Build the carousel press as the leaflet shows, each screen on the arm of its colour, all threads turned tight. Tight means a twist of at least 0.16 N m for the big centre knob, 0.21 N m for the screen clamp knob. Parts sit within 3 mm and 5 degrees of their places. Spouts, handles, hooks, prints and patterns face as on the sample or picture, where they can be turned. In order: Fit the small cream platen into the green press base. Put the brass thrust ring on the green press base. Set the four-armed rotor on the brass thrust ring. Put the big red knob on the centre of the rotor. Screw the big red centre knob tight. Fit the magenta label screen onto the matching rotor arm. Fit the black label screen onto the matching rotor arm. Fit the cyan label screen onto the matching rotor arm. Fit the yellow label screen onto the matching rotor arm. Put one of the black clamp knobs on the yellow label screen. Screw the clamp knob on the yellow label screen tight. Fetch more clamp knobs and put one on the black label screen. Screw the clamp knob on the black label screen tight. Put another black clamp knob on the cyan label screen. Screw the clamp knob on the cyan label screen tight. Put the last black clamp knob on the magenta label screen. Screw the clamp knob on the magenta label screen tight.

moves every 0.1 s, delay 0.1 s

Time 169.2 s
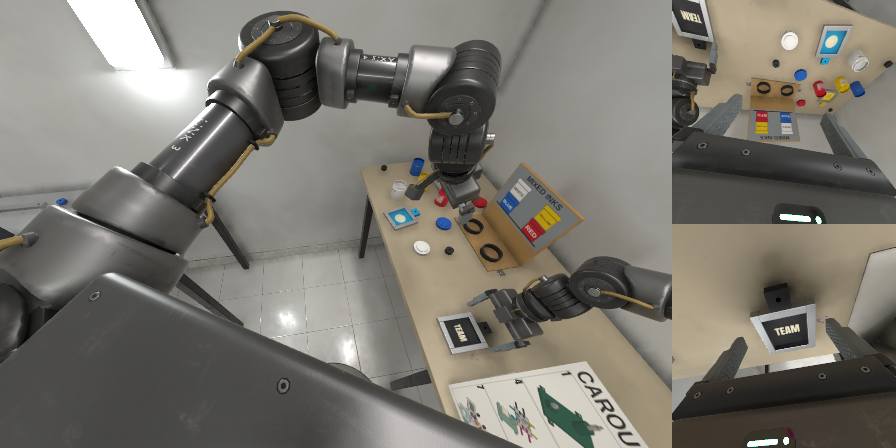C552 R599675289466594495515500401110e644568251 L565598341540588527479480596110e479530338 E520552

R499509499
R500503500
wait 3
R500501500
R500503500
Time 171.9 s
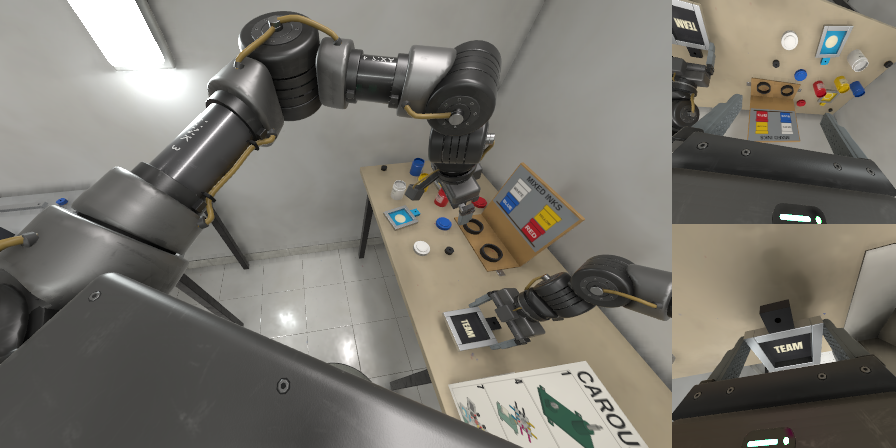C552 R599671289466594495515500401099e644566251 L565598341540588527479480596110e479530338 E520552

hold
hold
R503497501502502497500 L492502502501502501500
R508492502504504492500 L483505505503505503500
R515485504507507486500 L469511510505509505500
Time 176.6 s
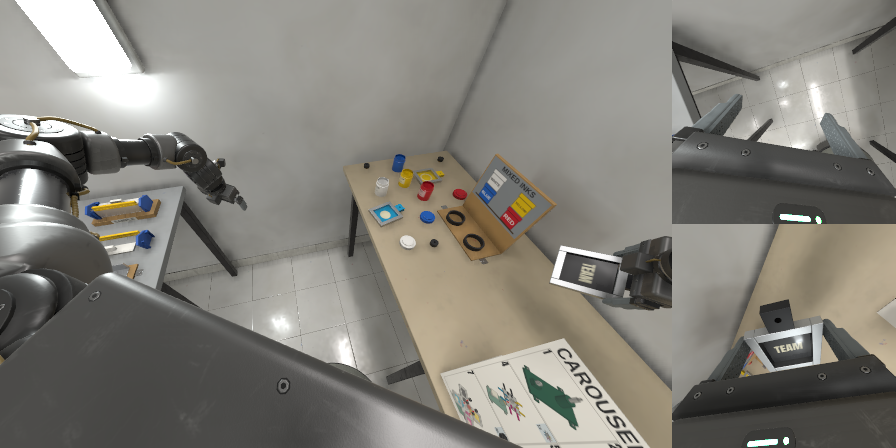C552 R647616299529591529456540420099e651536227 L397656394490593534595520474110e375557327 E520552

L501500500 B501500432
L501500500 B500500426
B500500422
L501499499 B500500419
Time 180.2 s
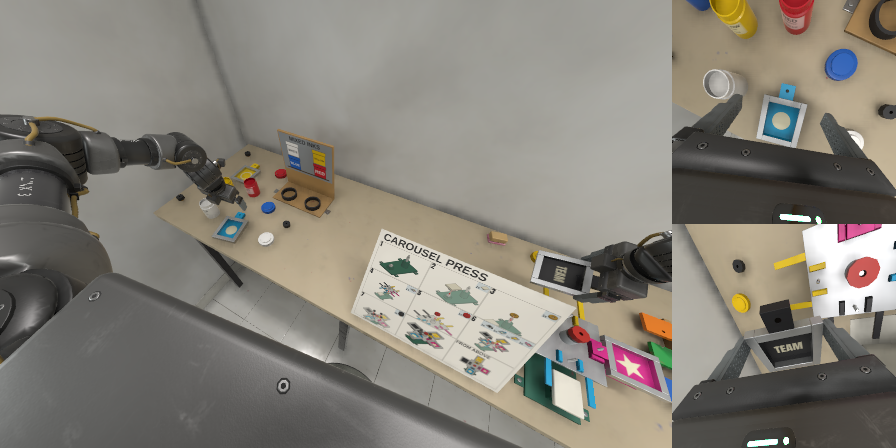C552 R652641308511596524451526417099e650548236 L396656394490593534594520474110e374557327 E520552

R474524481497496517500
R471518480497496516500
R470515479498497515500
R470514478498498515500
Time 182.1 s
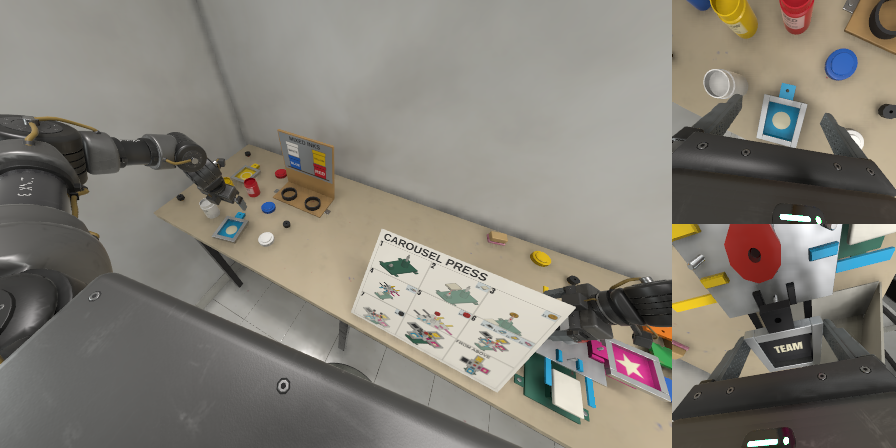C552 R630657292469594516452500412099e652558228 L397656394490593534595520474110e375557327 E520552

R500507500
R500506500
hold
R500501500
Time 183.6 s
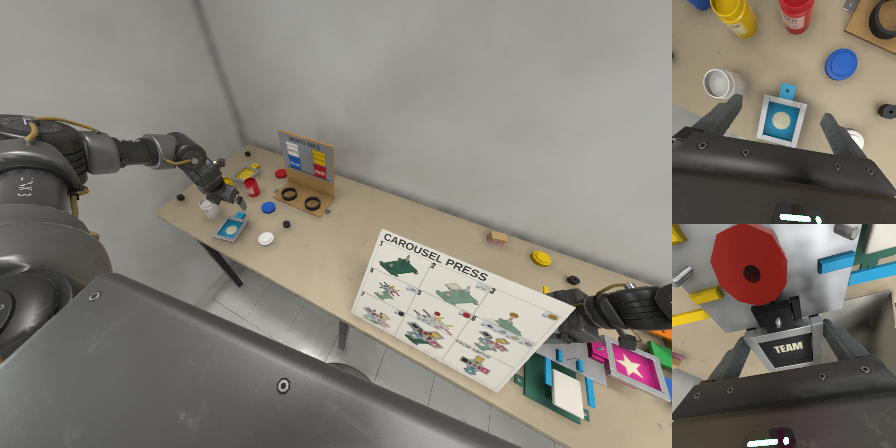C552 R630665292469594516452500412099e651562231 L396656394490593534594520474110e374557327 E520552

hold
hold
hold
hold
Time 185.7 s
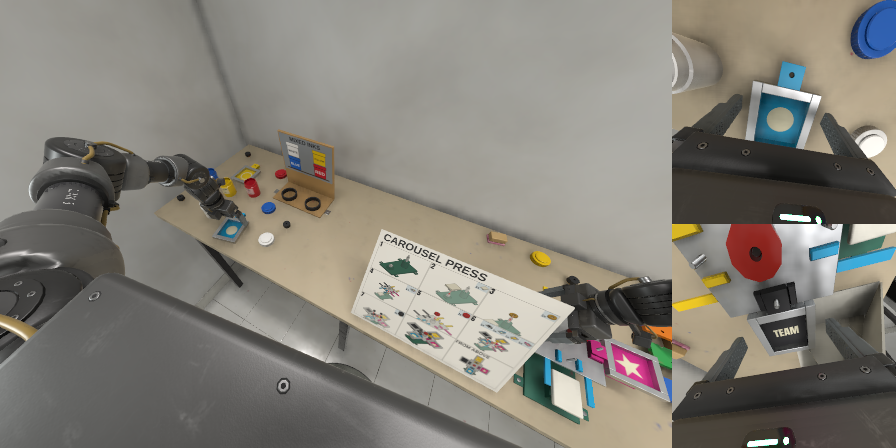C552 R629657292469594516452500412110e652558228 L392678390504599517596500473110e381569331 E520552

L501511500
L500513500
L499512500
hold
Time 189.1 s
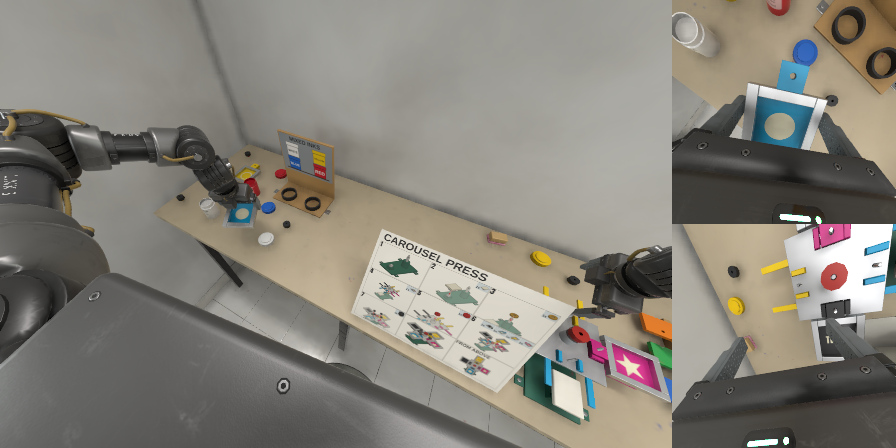C552 R647636301523594524452533418110e651546232 L418645380496594534600504501099e374553327 E520552

R495500491 L522480491500495498500
L511490496500497499500
L503497499
hold
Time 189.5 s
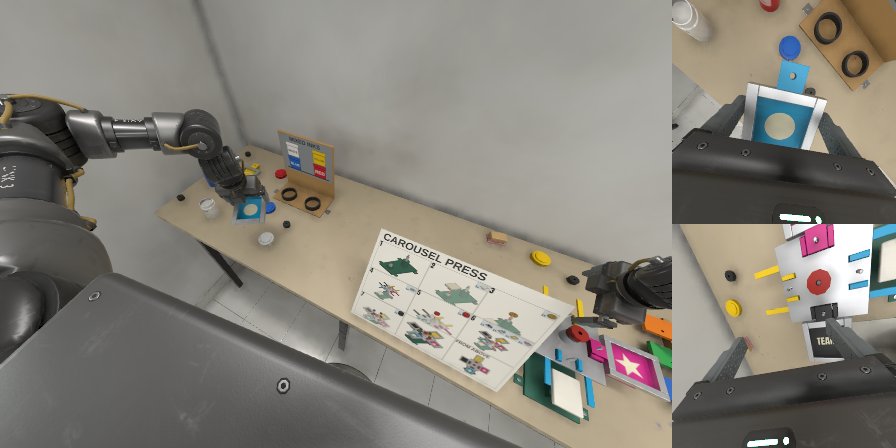C552 R645636297524594524452533419110e652546230 L426636376497594534600500509099e377550330 E520552

hold
R499500499
hold
L501499500
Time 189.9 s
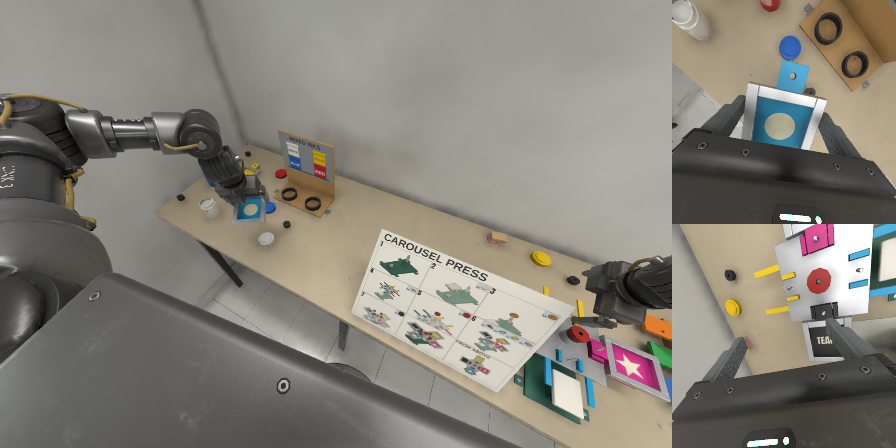C552 R645636297524594524452533419110e652546230 L427636376497594534600500509099e377550329 E520552

L501500500
L501500500
hold
hold
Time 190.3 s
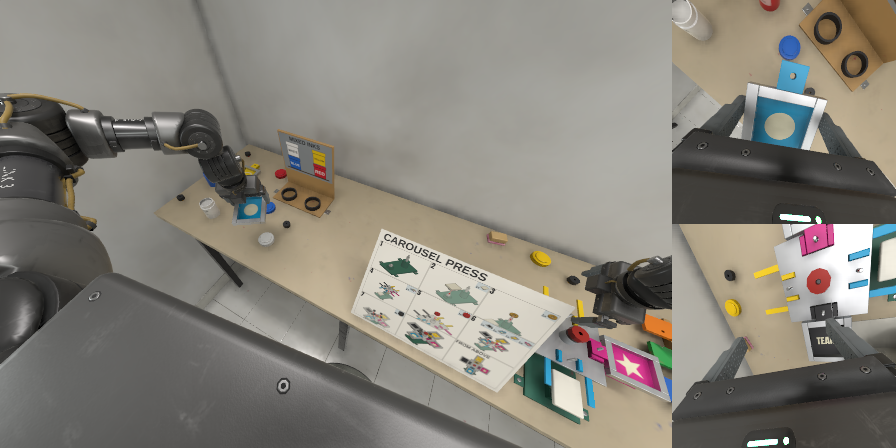C552 R645636297524594524452533419110e652546229 L427636376497594534600500509099e377550329 E520552

hold
B500500496
B500500488
B500500479
R501500499 B500500470
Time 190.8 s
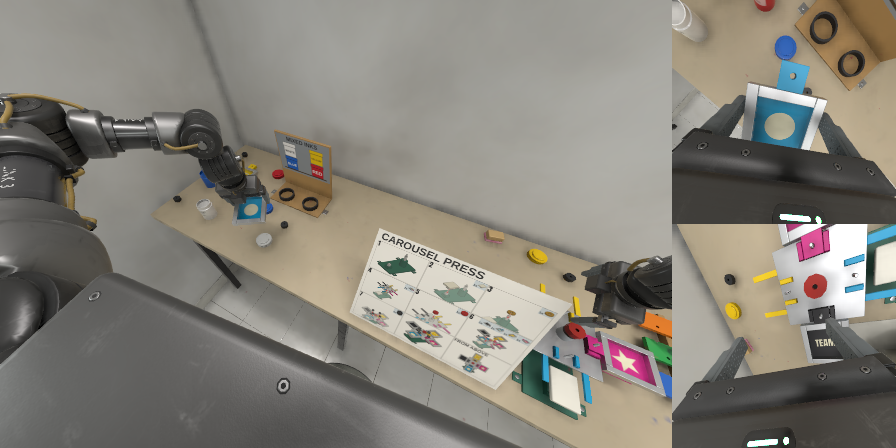C552 R645636297524594524452533419110e652546231 L427636376497594534600500509099e377550328 E520552

R502500498 L502499500 B500500462
B500500454
L502499500 B500500447
B500500441
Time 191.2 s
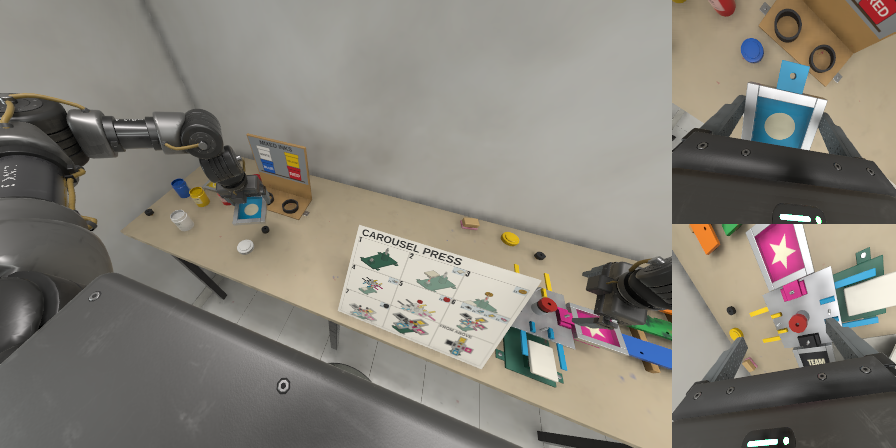C552 R645636296524594524452533419110e652546229 L427636376497594534600500509099e377550330 E520552

R500500499 B500500435
B500500429
L501499499 B500500424
R501500499 B500500421
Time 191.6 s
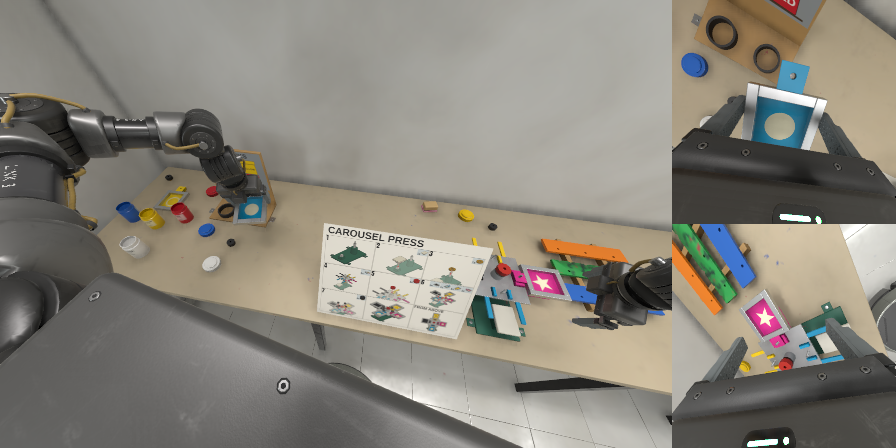C552 R645636296524594524452533419110e652546229 L427636376497594534600500509099e378550330 E520552

B500500419
B500500417
B500500415
R500500499 B500500415
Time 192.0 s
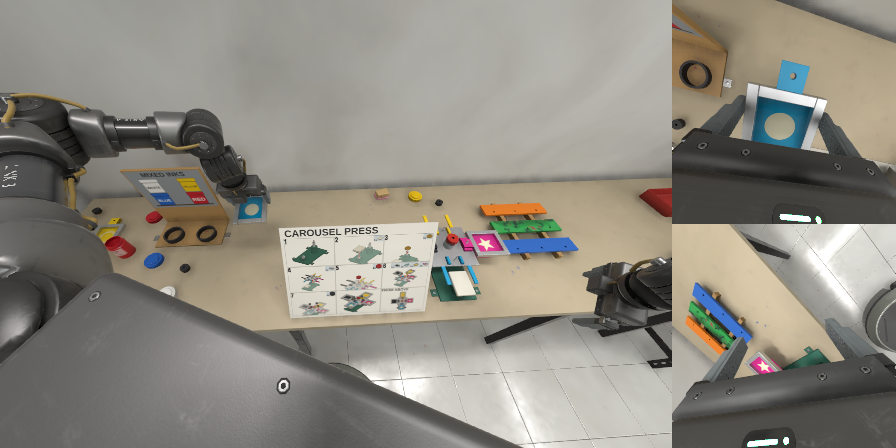C552 R645636296524594524452533419110e652546229 L427636376497594534600500509099e378550330 E520552

R500500499 B500500415
B500500416
B500500420
B500500424
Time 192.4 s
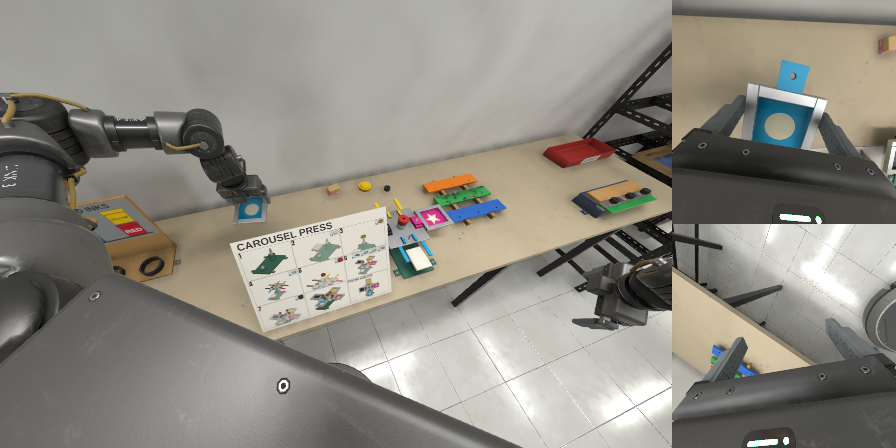C552 R645636296523594524452533419110e652546229 L427636376497594534600500509099e377550330 E520552

B500500428
B500500433
B500500439
B500500446
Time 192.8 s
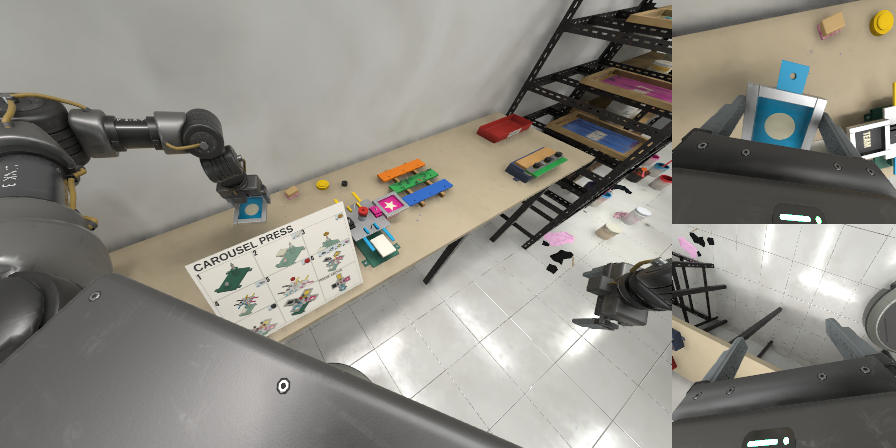C552 R645636296524594524452533419110e652546229 L427636376497594534600500509099e378550330 E520552

R499500501 B500500453
B500500461
L498500500 B500500468
B500500477
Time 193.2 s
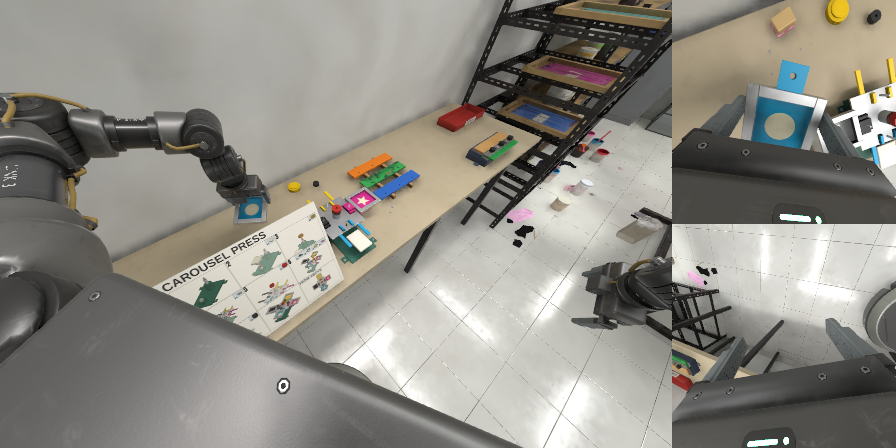C552 R645636296524594524452533419110e652546231 L427636376497594534600500509099e376550329 E520552

L498500499 B500500486
R499499501 L498500499
hold
hold
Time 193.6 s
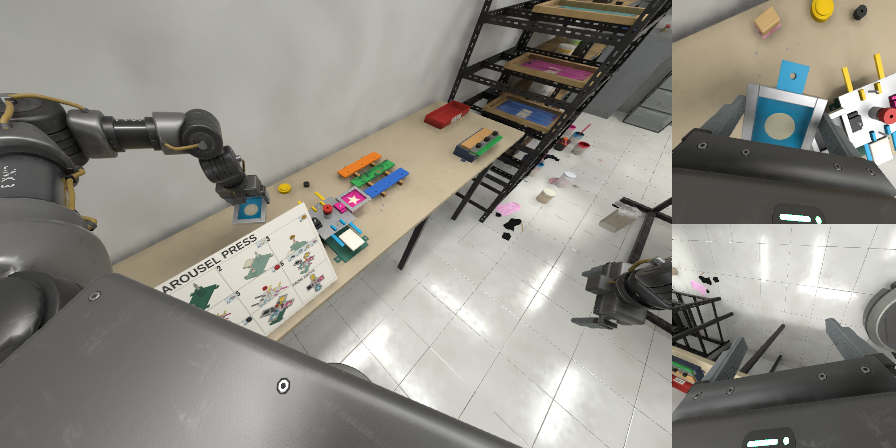C552 R645636297524594524452533419110e652546230 L427636376497594534600500509099e377550330 E520552

hold
hold
hold
L505499502500499499500
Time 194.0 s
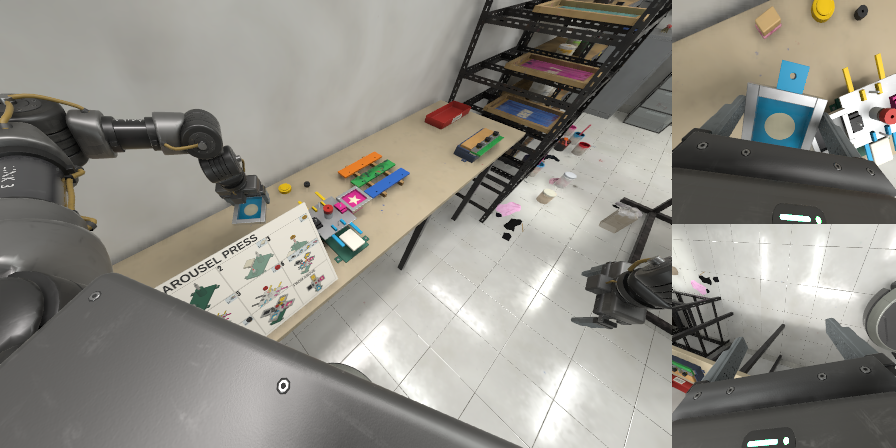C552 R645636297524594524452533419110e652546229 L427636376497594534600500509099e377550329 E520552

L511499506
L523500513500497497500
L535500520500495496500
L548499527501493494500
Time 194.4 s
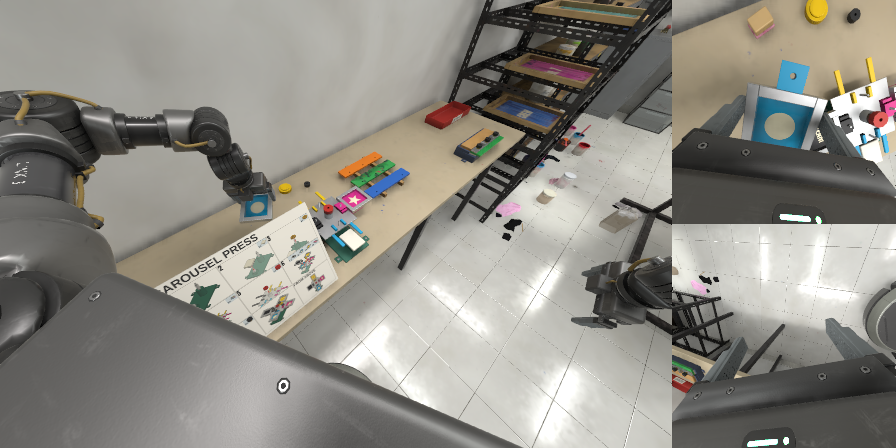C552 R645636297524594524452533419110e652546230 L433636380499594534599497512099e381550332 E520552

L555499529501492493500
L559499525501491492500
L561499518500491491500e547500521
L562499508500491491500e546501518
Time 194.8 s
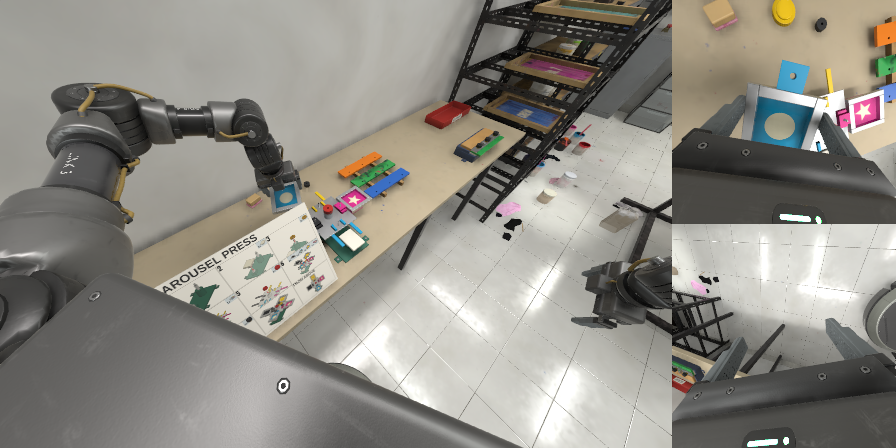C552 R645636296524594524452533419110e652546229 L456636390504594534596487524099e398551342 E520552

L562498500499491492500
L562499491498490493500
L560499484496490495500
L554500475493488499500e557498508
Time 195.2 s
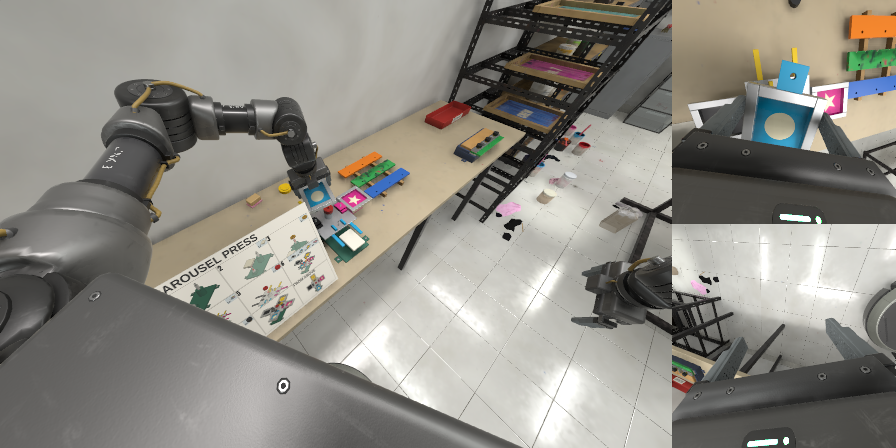C552 R645636297524594524452533419110e652546229 L484636389510594532589478539099e422553350 E520552

L547501467491487503500e563487504
L541502461489487507500e569479500
L534504459489487510500e570479494
L527510465491489509500e561484491
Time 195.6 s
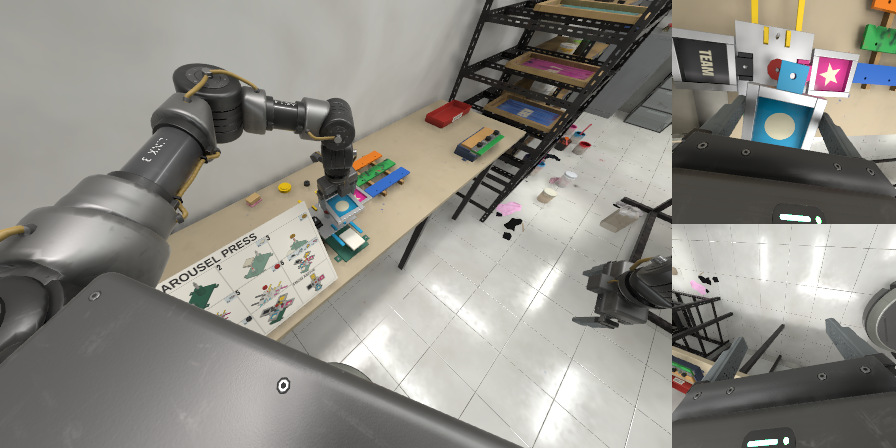C552 R645636296524594524452533419110e652547229 L500637376499598521583489555099e441549350 E520552

L516521475493492506500e542500492
L508527488496495503500
L501534495
L499534499
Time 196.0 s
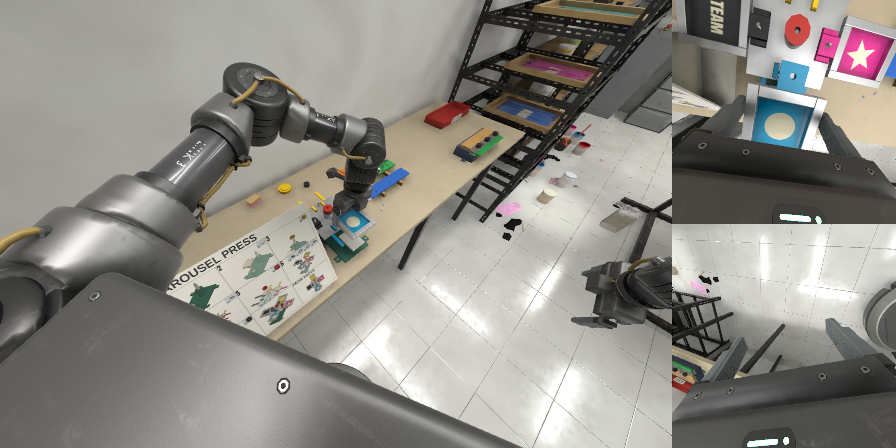C552 R645636297524594524452533419110e652546230 L506648367489599512577501564099e462550348 E520552

L500528500
L500519500
L500511499
L500504500
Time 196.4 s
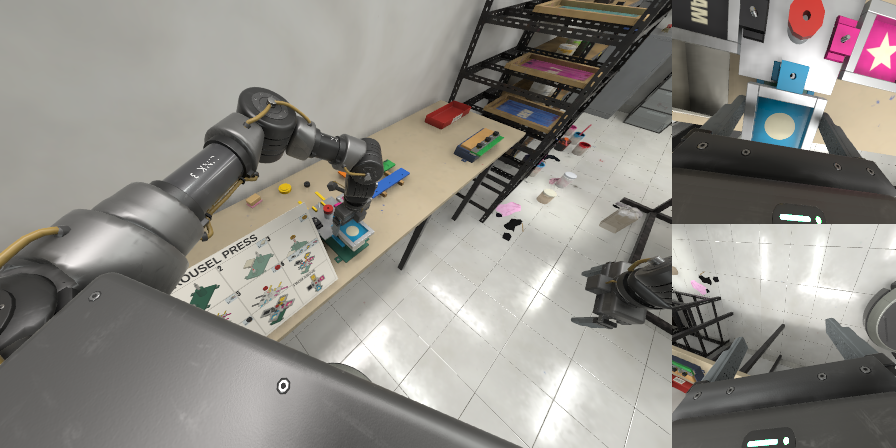C552 R645636297524594524452533419110e652546229 L506657367489599513577500564099e463556347 E520552

hold
hold
hold
hold
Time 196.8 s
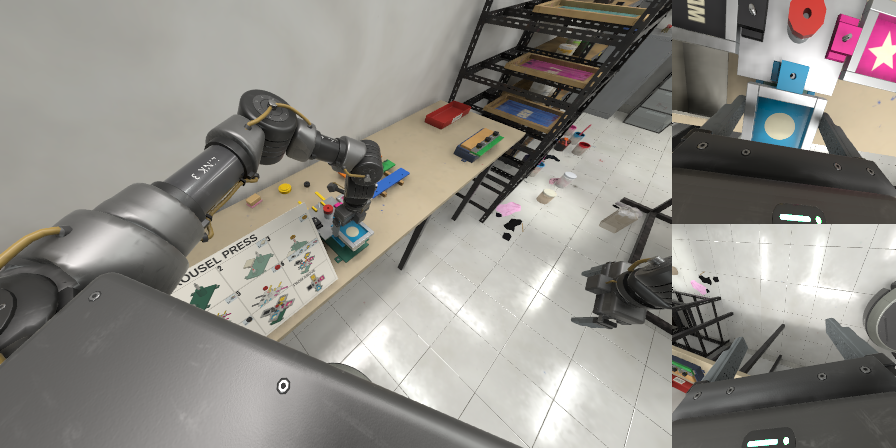C552 R645636296524594524452533419110e652546229 L506657367490599513577500564099e463557347 E520552

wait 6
L499499500
hold
hold
hold
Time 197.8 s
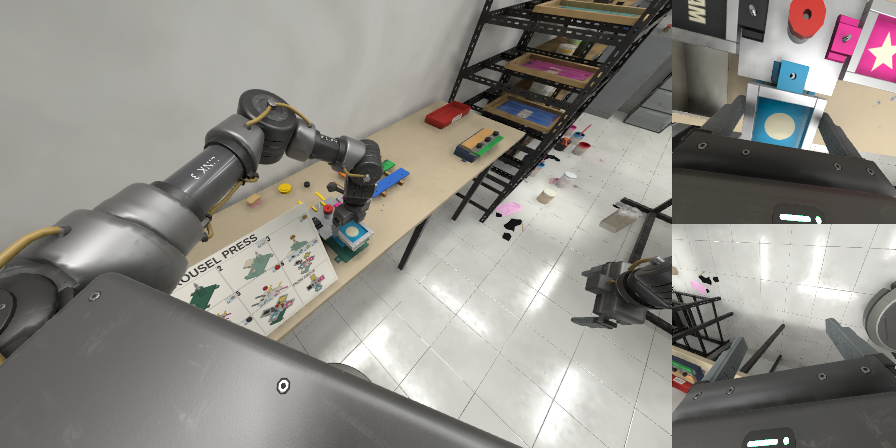C552 R645636297524594524452533419110e652546229 L506657367490599513577500564099e463557347 E520552

L500501500
L500503500501500501500
L500505499
L500506499502500501500
L500506500
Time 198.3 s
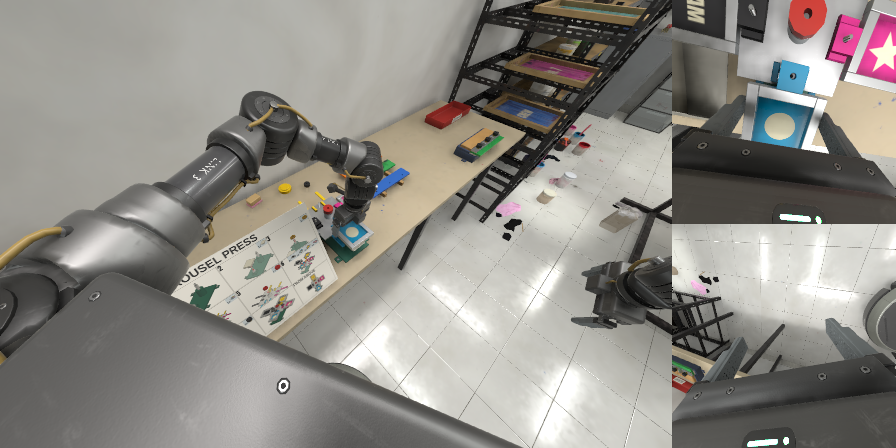C552 R645636297524594524452533419110e652546229 L506659367489598514577500564099e464558347 E520552

L500506500
L499504500
L499502499
hold
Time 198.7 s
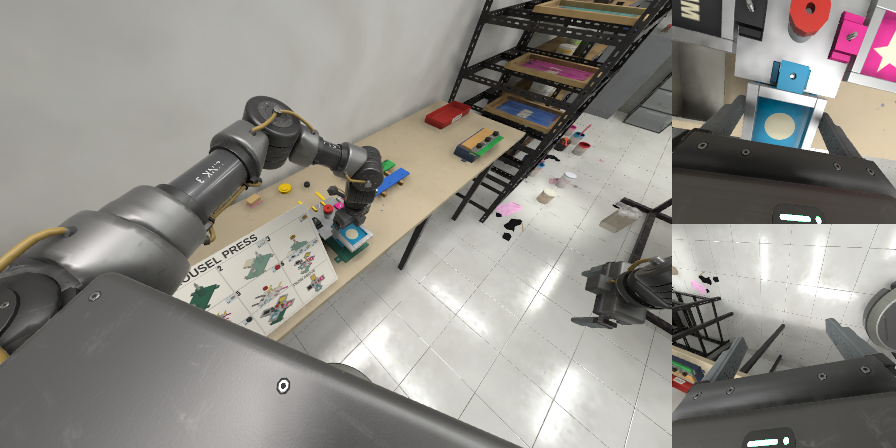C552 R645636297524594524452533419110e652546229 L506661367488598515577500564099e464559347 E520552

hold
hold
L500503500
L500507500
L500511500
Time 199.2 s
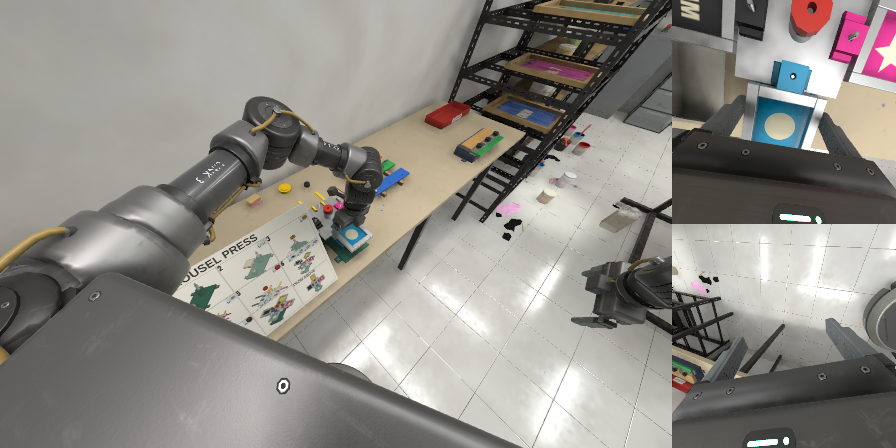C552 R645636297524594524452533419110e652546230 L506662367488598515577500564099e464561346 E520552

L500512500
L500510500
L500506500
L500503500
